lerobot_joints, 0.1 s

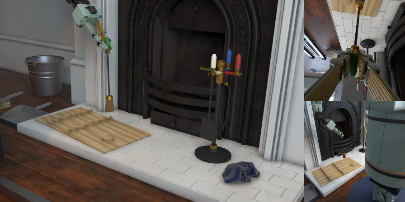R joints 1 72 101 103 -47 -10, 740 -249 503, -9 -71 -70, 99 -12 0, 20. Torso joints 9. Base. Camera -617 -1477 794, 78 54 -30, 58 -82 3
{"j1.pos": 0.8, "j2.pos": 71.6, "j3.pos": 100.7, "j4.pos": 103.5, "j5.pos": -46.8, "j6.pos": -10.5, "grip.pos": 11, "t1.pos": 9.5, "forward.pos": 0.0, "left.pos": 0.0, "turn_left.pos": 0.0}

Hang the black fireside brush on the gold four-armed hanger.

{"j1.pos": 0.6, "j2.pos": 71.7, "j3.pos": 100.5, "j4.pos": 103.6, "j5.pos": -47.2, "j6.pos": -10.5, "grip.pos": 6, "t1.pos": 9.4, "forward.pos": 0.0, "left.pos": 0.1, "turn_left.pos": 0.0}
